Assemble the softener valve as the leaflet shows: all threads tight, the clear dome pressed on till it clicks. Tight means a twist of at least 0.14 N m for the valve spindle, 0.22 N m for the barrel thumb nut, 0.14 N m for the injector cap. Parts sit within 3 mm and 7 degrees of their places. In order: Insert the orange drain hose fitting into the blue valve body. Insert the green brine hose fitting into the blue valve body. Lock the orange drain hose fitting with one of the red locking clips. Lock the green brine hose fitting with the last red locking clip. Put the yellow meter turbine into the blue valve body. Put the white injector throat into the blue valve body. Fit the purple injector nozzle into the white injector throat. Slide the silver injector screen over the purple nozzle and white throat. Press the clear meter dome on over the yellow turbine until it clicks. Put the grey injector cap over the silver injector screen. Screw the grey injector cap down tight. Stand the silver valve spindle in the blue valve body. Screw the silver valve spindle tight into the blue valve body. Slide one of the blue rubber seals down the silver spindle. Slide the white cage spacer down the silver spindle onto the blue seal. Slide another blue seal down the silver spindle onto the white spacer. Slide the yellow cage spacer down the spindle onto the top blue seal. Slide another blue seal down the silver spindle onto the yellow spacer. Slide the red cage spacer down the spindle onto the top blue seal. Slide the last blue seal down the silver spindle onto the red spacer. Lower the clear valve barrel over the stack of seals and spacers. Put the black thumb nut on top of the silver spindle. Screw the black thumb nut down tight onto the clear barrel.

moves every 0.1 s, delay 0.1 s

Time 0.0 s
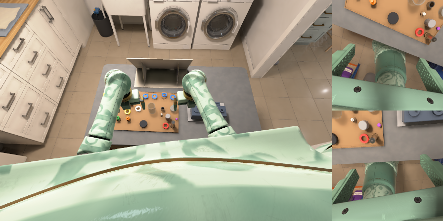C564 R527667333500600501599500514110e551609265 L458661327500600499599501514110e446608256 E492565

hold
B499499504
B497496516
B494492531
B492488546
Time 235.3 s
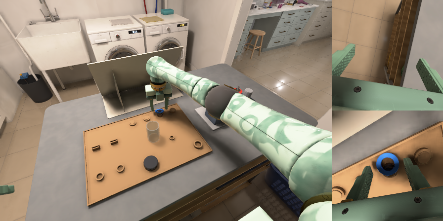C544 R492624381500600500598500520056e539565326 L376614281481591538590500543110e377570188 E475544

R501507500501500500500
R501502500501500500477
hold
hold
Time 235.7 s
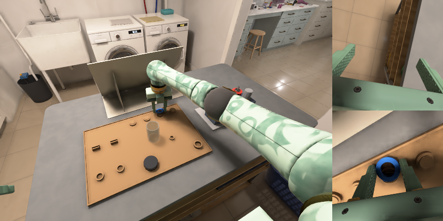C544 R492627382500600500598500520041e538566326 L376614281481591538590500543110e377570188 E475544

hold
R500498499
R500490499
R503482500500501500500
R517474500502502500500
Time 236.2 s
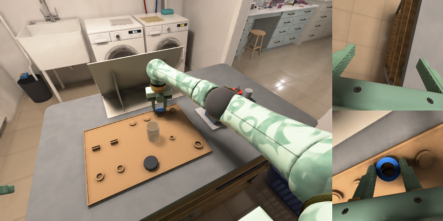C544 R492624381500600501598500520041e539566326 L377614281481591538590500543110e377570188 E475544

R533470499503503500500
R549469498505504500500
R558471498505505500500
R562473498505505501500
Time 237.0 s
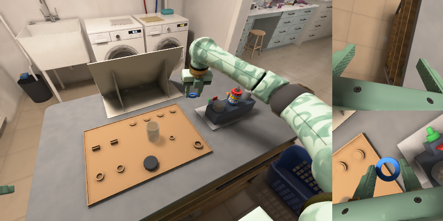C544 R533601381500598517600499508041e583563325 L376614281482591538590500543110e376570188 E475544

R563472499506506500500
R563472499507505500500
R562473498507505500500
R559475498506505500500
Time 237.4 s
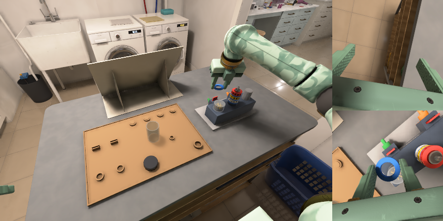C544 R558590381501596527600499500041e603555315 L376614281482591538590500543110e376570188 E475544

R552480499505505501500
R533496500504503500500
R515510500
R503511500
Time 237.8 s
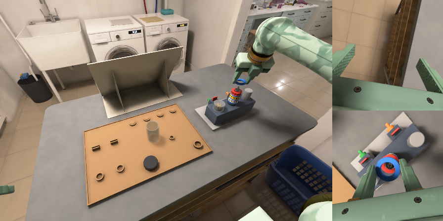C544 R576585381502594533600500494041e616548305 L376614281481591538590500543110e376570189 E475544

hold
hold
hold
R500504500500501503500
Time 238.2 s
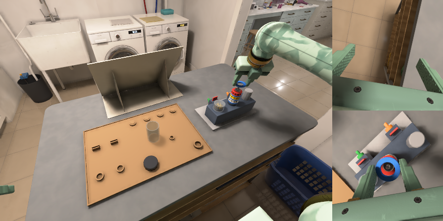C544 R577587381502594533600499494041e617548304 L376614281481591538590500543110e376570188 E475544

R500508501501501505500
R500511501501500507500
R500511500501500507500
R500509500
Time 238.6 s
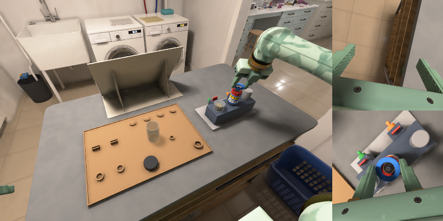C544 R576591381495594534600507494041e618548302 L376614281481591538590500543110e376570188 E475544

R500508500501500502500
R500506500
R501505499
hold
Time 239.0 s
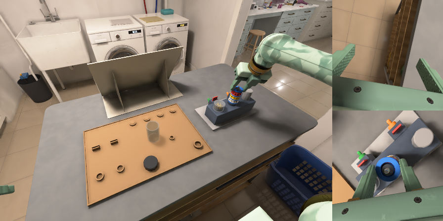C544 R576594381492593535599510494041e619547301 L376614281481591538590500543110e376570188 E475544

R500503500
hold
hold
R500500500500500500500
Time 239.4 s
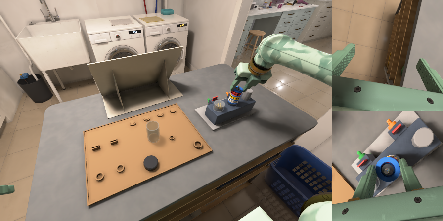C544 R576594381492593535599511494041e620547301 L376614281481591538590500543110e377570189 E475544

hold
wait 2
R501500500500500500514
R500501500
R500502500
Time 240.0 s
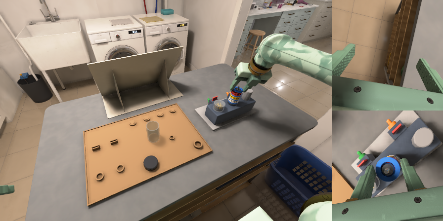C544 R576594381492593535599511494056e620547300 L376614281481591538590500543110e377570188 E475544

R500501499499500499500
hold
R500499500500500500500
R500499500
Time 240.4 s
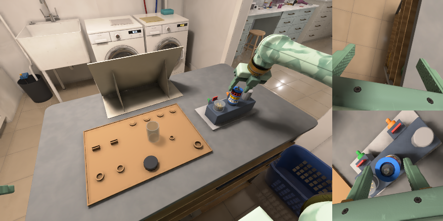C544 R576595381493594534599510493055e619548301 L376614281481591538590500543110e377570188 E475544

hold
R500498499
hold
hold
hold
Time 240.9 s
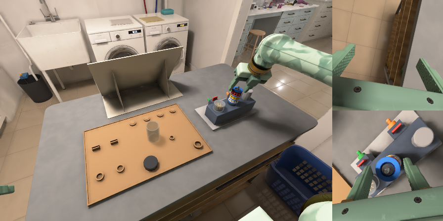C544 R576594381493594534599510493055e619547301 L376614281481591538590500543110e376570188 E475544

R500499500
hold
R500495500
R500486499
R497476498500498500500
R490466495499493499500
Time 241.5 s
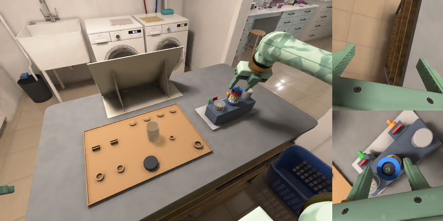C544 R576592381493594534599510494055e619547301 L376614281481591538590500543110e376570188 E475544

R477468491499485497512
R459487484498474495500
R445507478497466493500
R440516475497463493500
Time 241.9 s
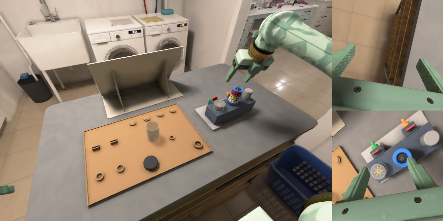C544 R567581377489594531599506515067e616548305 L376614281481591538590500543110e376570188 E475544

R441518475497462493500
R442518475497462493500
R441518475497462493500
R441518475497462493500
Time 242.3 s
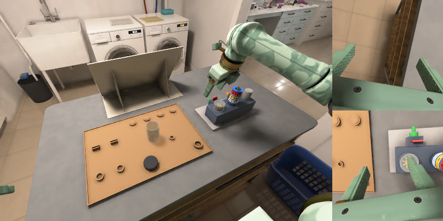C544 R542588367486597521577497564067e606556313 L376614281481591538590500543110e376570188 E475544

R442517475497462493500
R443517475497462493500
R444517475498463493500
R444518475498463493500e446516513
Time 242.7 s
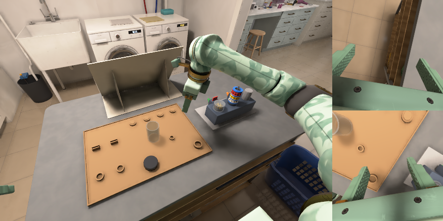C544 R518596356488599509530495595067e588563323 L376614281481591538590500543110e377570188 E475544

R446517476498464493500e444515509
R450515478497467494500e447512506
R459512482498472495500e455508502
R471508487499480497500
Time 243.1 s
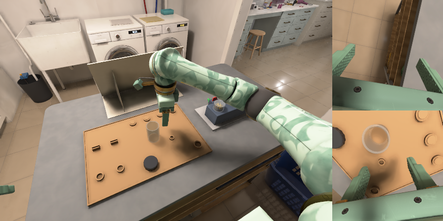C544 R495603346496600502478498598067e565568327 L377615281481591538590500543110e377570188 E475544

R483505492500488499500
R493502496
hold
hold
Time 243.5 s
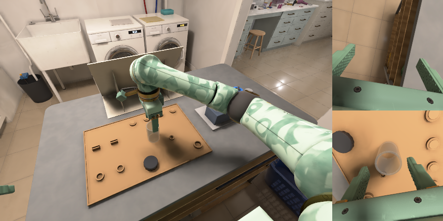C544 R487606343500600500458500591067e555570327 L376615281481591538590500543110e377570188 E475544

R501506501500500500500
R501513502500500499500
R501519501
R501521501
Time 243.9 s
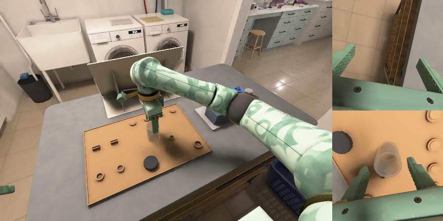C544 R487608343500600500458500591067e555572326 L376615281481591538590500543110e377570188 E475544

R501519500
R501514499
R500508499
R500503499500500500476e499506497
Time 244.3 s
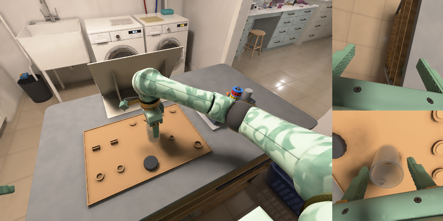C544 R487616343500600500459500591067e555577324 L376615281481591538590500543110e377570188 E475544

hold
R500499500
hold
R500498500
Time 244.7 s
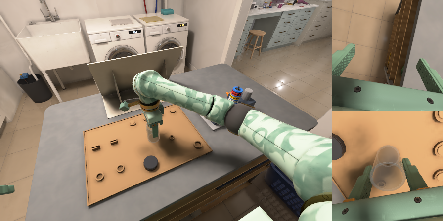C544 R487617343500600500459500591052e555578323 L376614281481591538590500543110e377570188 E475544

R500491500
R503482501500501500500
R515474506500508500500
R530471511500517500500
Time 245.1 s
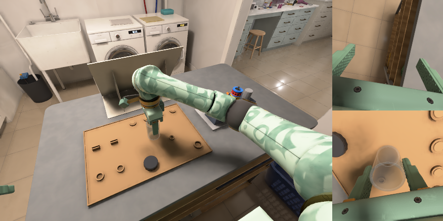C544 R488612344500600500460500592052e555575324 L377615281481591538590500543110e377570188 E475544

R545472517499524500500
R554473521499529500500
R557474523499531500500e548476498
R558475523500532500500e546478494
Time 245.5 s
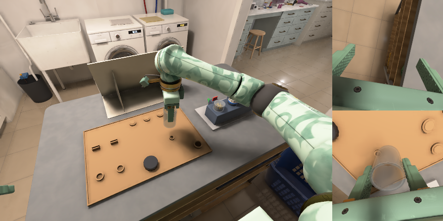C544 R507601351500600500495500600052e571565327 L376614281481591538590500543110e377570188 E475544

R558475523500532499500e542477492
R558475523500531499500
R558475523500531499500
R558475522500531500500
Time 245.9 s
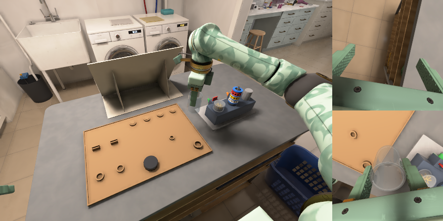C544 R531591361500600500539500592052e588555324 L376615281481591538590500543110e377570188 E475544

R558475522500532500500
R558475522500531499500
R557475522500531499500
R556476522500531499500
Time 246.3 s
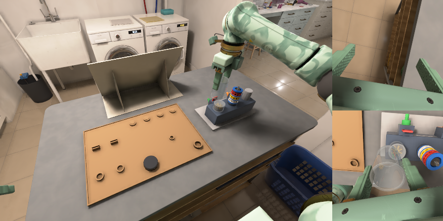C544 R555580371500600500576500565052e600546319 L376615281481591538590500543110e376570188 E475544

R553480521500529499500
R547485518500525499500
R529499511501515499500
R512511504501506499500
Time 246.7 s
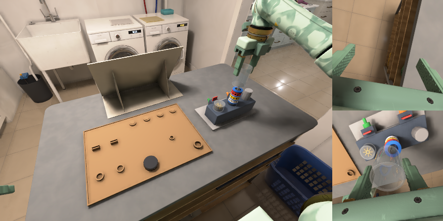C544 R575573379500600499595501530052e604541317 L376615281481591538590500543110e376570188 E475544

R502511501
hold
hold
hold
hold
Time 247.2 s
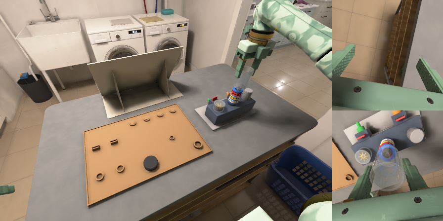C544 R577576380500600500596500528052e605542316 L376615281481591538590500543110e377570188 E475544

hold
hold
R500500499
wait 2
R500499500
R500500500
R499505501500500501500
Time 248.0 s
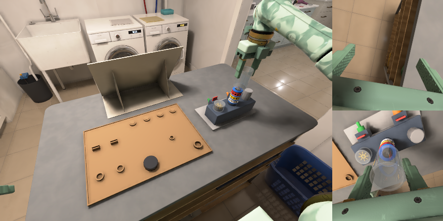C544 R577577380500600500596500528052e605542316 L376615281481591538590500543110e377570188 E475544

R499510501500500502500
R500511501
R501510500
R500511500
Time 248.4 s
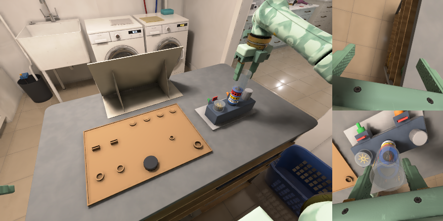C544 R576581380499600499596502528052e605543316 L376615281481591538590500543110e376570188 E475544

R500514500
R500518500
R500521499e501511499
R500522499
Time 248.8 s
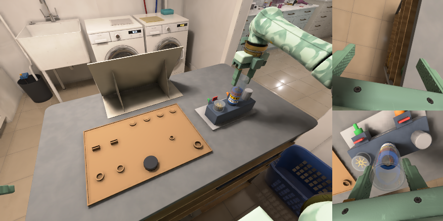C544 R576587381499600499596502528052e605546315 L376615281481591538590500543110e377570188 E475544

R500522500
R501517500
R501514499
R500511499
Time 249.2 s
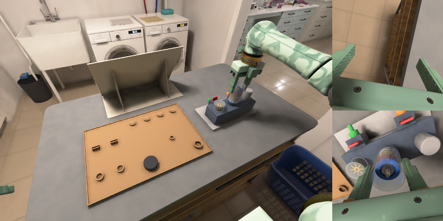C544 R576596380498600499596502528052e606549315 L376614281481591538590500543110e376570188 E475544

R500508500
R500507500
R500506499
hold
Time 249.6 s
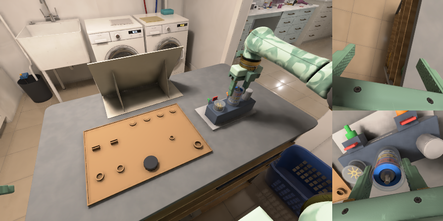C544 R576600380498600499596502528052e606551314 L376614281481591538590500543110e377570188 E475544

R500500500
R500500500
hold
R500500500500500500516
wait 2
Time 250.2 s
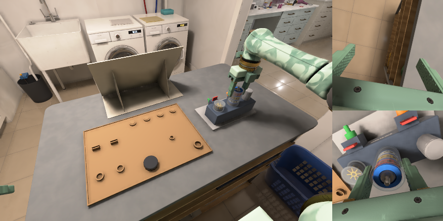C544 R576600380498600499596502528060e606551314 L376614281481591538590500543110e376570188 E475544

hold
R500497499
R500489499
R500478499
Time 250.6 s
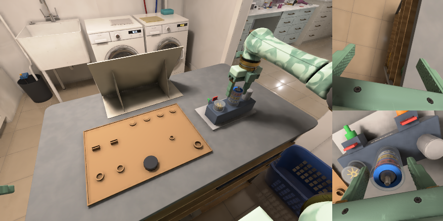C544 R576600380498600499596502528068e606551314 L376614281481591538590500543110e376570188 E475544

R499465498500498500500
R495457496500495500500
R482464487500484500500
R468479477500472500500
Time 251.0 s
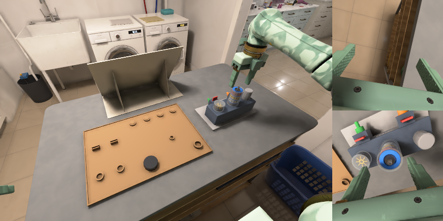C544 R575585379498600500594502534068e606547315 L376614281481591538590500543110e376570188 E475544

R458499469500464500500
R454515465500460500500
R452524464499458500500
R452525464499457501500
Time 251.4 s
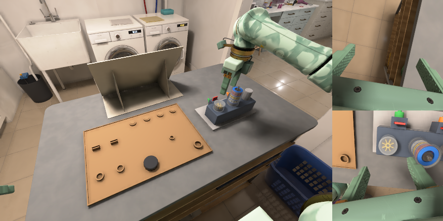C544 R557586366499600500564500576068e606547315 L376614281481591538590500543110e376570188 E475544

R451525463499457501500
R452524463500457501500
R451524463500457501500
R452524463500458501500e473527510
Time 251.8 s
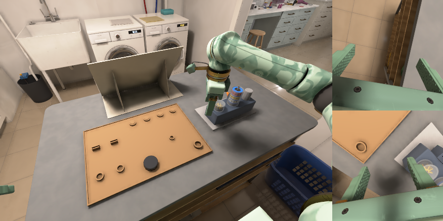C544 R537596351499600500508500600068e602554317 L376614281481591538590500543110e376570188 E475544

R452524464500458500500e469530509
R452524464500458500500e465530508
R453524463499458500500e462529506
R453524463499459501500e459530504
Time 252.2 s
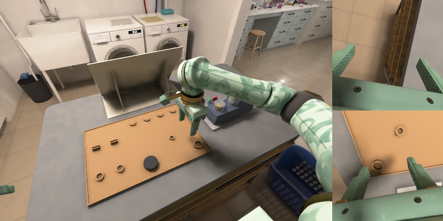C544 R517606336500600500448500586068e589566321 L376615281481591538590500543110e377570188 E475544

R453523464500459501500e456531500
R453523465500459501500
R457521467500461501500
R463520471500466501500
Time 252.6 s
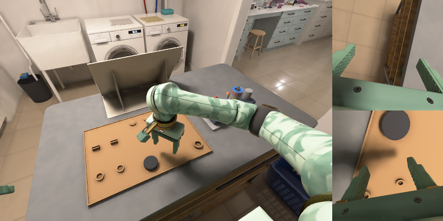C544 R497616321500600499409501541068e570578321 L376614281481591538590500543110e377570188 E475544

R473514479501476501500
R483509486501485500500e481514491
R492503494500492500500
R498501498
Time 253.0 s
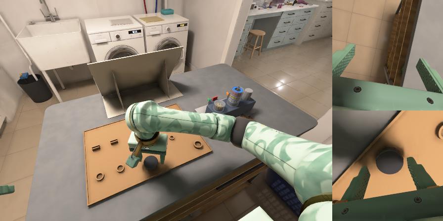C544 R487621313501600500400501510068e557586318 L376614281481591538590500543110e377570188 E475544

R500500500
hold
R500501500
R500507501501501501500
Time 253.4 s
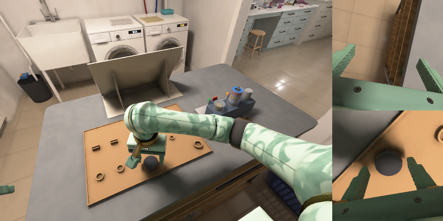C544 R487622313500600500400500509068e556587317 L376614281481591538590500543110e377570188 E475544

R499513501
R499516500
R500515500500501500500
R500509500
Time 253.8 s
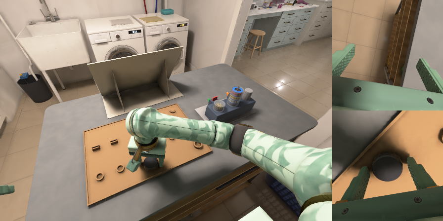C544 R486627314500600500400500510068e557591314 L376615281481591538590500543110e377570188 E475544

R500503500500500500478
hold
hold
hold
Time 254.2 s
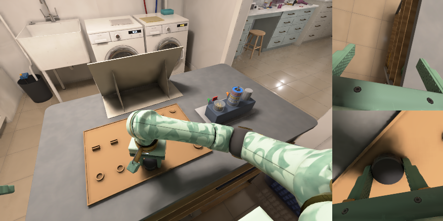C544 R486629314500600500400500510053e557592313 L376614281481591538590500543110e377570188 E475544

R500499499
R500492499
R503482501
R514474510500497500500
R528472520500494500500
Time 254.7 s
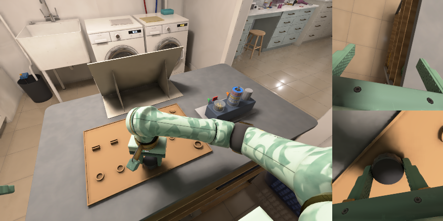C544 R487624314500600500400500509053e557590315 L377615281481591538590500543110e377570188 E475544

R540473529499491500500
R547475534499489500500
R551476536500488500500
R552476537500488500500
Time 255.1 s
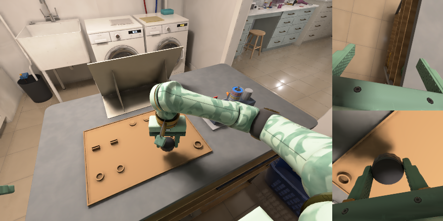C544 R504613327499600500400499496053e571580320 L376614281481591538590500543110e377570188 E475544

R552476537500489500500
R551476537500489500500
R551477537501488500500
R551477536501488500500
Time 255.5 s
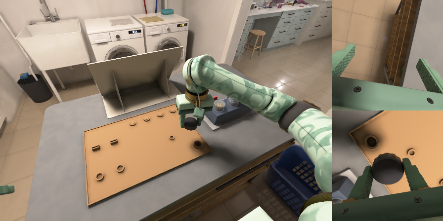C544 R525603342499600500402499479053e589572318 L376614281481591538590500543110e377570188 E475544

R551477536500489500500
R551477536500489500500e523477494
R551477536501488500500e519477495
R551476536501488500500e514478497
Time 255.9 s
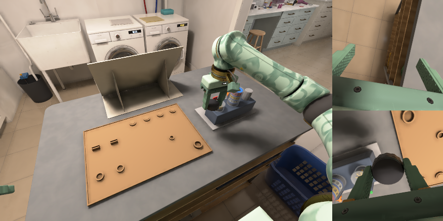C544 R547594357499600499407499462053e600563315 L376614280481591538590500543110e377570188 E475544

R551476536501488500500e509481499
R550478536501489500500e505482501
R548481534501489499500e501483503
R543485530501490499500e497486505
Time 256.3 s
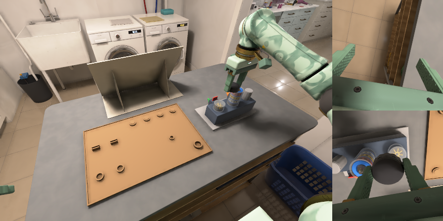C544 R568585373498600499415498447053e605555315 L377614280481591538590500543110e377570188 E475544

R527498519502494499500e497498503
R511511508
R501512501
hold
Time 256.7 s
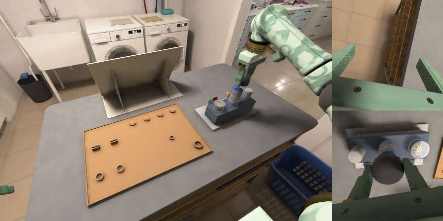C544 R578585380499600500419500441053e604553316 L377614280481591538590500543110e376570188 E475544

hold
hold
R500500500
R499502500499499500500
R499503500
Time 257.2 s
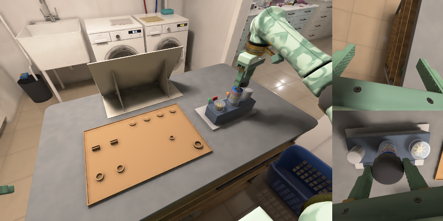C544 R577586380500600501419500441053e604554315 L376614280481591538590500543110e376570188 E475544

R499503500
R499504500500500499500
R499504500
R499505500499500499500
